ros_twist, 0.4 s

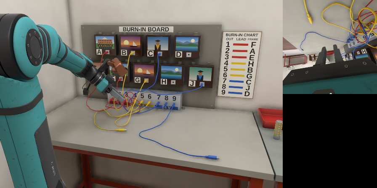R 547 49 937, 40 -60 -69, 84 55 1, 24. Camera -325 -465 1277, 86 41 -30, 43 -90 -1

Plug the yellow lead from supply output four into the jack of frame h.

twist: {linear: {x: -0.069, y: -0.021, z: -0.112}, angular: {x: 0.01, y: -0.01, z: -0.25}}
gripper: {position: 0.023}
